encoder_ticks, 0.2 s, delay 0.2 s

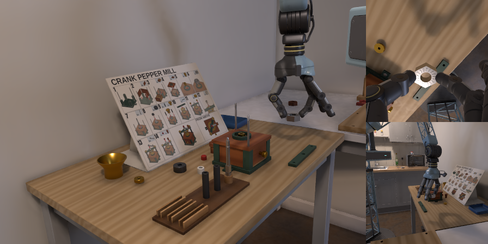R joints -34 54 -28 107 44 31 74, 677 124 943, 0 -3 -100, -14 -99 3, 34, tips 0 -32 176, 30 99 175, 0 26 178, -30 103 173. Torso joints 692. Base. Camera -302 478 1212, 96 0 -28, -2 -100 -6
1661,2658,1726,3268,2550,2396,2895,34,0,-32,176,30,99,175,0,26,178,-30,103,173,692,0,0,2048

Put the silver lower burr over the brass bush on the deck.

1519,2635,1710,3306,2558,2399,3039,19,0,-20,172,30,95,176,0,7,171,-30,103,173,693,0,0,2048
